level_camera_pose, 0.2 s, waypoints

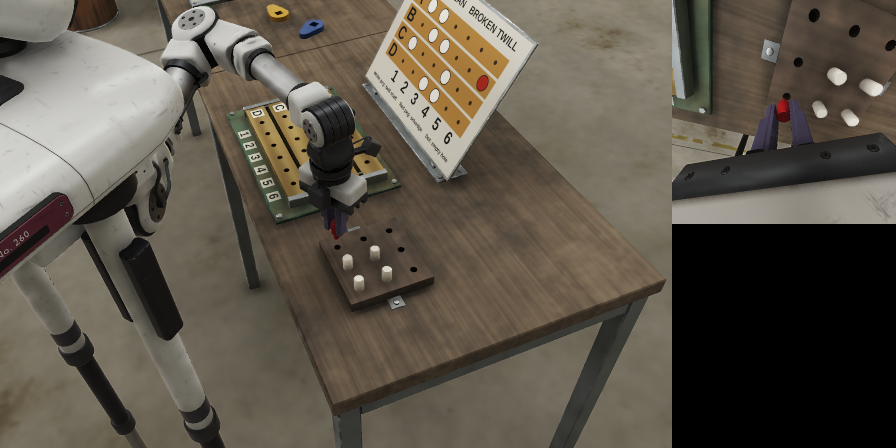R -42 787 773, -1 100 0, 78 1 -63, 16. Base. Camera 1722, -4 71 70, 100 5 0
R490697443499600500578501437016 B500500500

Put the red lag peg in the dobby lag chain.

R490691449499600500578501437000
